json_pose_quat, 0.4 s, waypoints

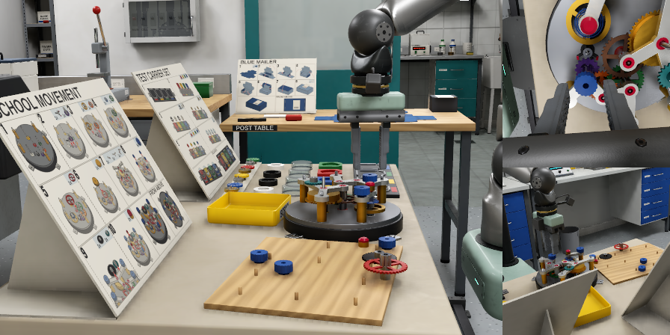R 346 178 110, 0 0 -100, 100 9 0, 34. Base. Camera 410 1383 337, 12 -97 -19, -99 -12 -2
{"arm": {"position": [0.346, 0.178, 0.110], "rotation": [0.001, -0.675, -0.738, -0.001], "gripper": 0.034}, "base": [0.000, 0.000, 0.000]}

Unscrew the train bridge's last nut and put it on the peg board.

{"arm": {"position": [0.346, 0.177, 0.089]}}
